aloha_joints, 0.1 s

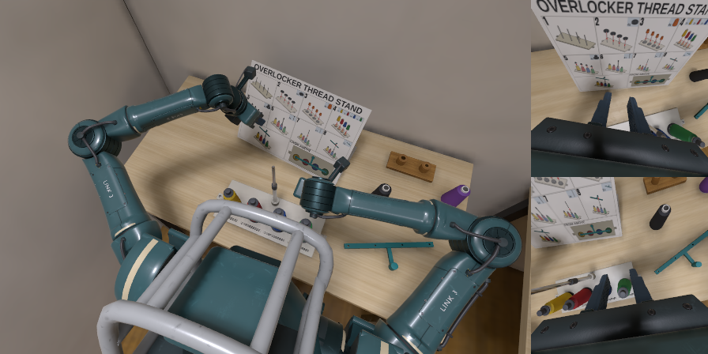R joints 105 23 -86 123 -97 95 101, 381 -33 246, 41 0 -91, -3 -100 -1, 36. L joints 113 55 -100 105 -87 71 26, 528 221 271, 43 -19 -88, -41 -91 0, 29. Torso joints 374. Base. Camera 70 -53 963, 38 22 -90, 41 -91 -5
[1.967, 0.963, -1.738, 1.825, -1.523, 1.231, 0.454, 0.26, 1.827, 0.397, -1.494, 2.145, -1.689, 1.666, 1.771, 0.32, 0.374, 0.000, 0.000, 0.000]

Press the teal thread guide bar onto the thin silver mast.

[1.968, 0.963, -1.738, 1.825, -1.524, 1.231, 0.455, 0.26, 1.773, 0.549, -1.542, 2.269, -1.740, 1.661, 1.812, 0.32, 0.374, 0.000, 0.000, 0.000]
